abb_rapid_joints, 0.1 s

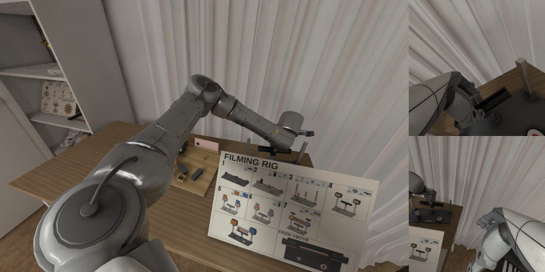R joints 69 57 -33 93 -101 83 -140, 649 -147 320, -10 28 -95, 98 21 -4, 104, tips 9 -10 133, 25 112 135, 7 113 135, -11 113 131. L joints 91 51 -105 91 56 -69 111, 796 274 117, 6 2 -100, -78 -62 -6, 14, tips 16 -35 134, 26 -65 135, 7 -65 135, -11 -47 60. Torso joints 667. Base. Head 46 33. Camera 124 69 586, 58 61 -55, 72 -69 0
T_ROB_R: MoveAbsJ [69.4,57.3,-33.2,93.5,-100.6,82.6,-140.5], vmax, fine, tool0;
T_ROB_R: g_MoveTo 103.7;
T_ROB_R: Set_thumb [8.8,-10.0,133.1];
T_ROB_R: Set_index [24.9,112.3,134.9];
T_ROB_R: Set_middle [6.5,112.7,135.3];
T_ROB_R: Set_ring [-11.4,113.1,131.3];
T_ROB_L: MoveAbsJ [90.8,51.3,-104.6,90.7,56.4,-68.6,110.7], vmax, fine, tool0;
T_ROB_L: g_MoveTo 13.7;
T_ROB_L: Set_thumb [16.0,-35.1,133.8];
T_ROB_L: Set_index [25.6,-64.9,135.0];
T_ROB_L: Set_middle [6.7,-65.1,134.9];
T_ROB_L: Set_ring [-10.7,-46.8,60.3];
Set_torso [667.4];
Set_base [0.0,0.0,0.0];
Set_head [46.4,32.8];

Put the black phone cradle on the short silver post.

T_ROB_L: MoveAbsJ [91.4,51.5,-104.8,90.9,56.9,-68.7,110.6], vmax, fine, tool0;
T_ROB_L: g_MoveTo 13.5;
T_ROB_L: Set_thumb [16.2,-34.9,133.7];
T_ROB_L: Set_index [25.5,-65.0,135.1];
T_ROB_L: Set_middle [6.6,-65.2,134.9];
T_ROB_L: Set_ring [-10.6,-46.3,60.2];
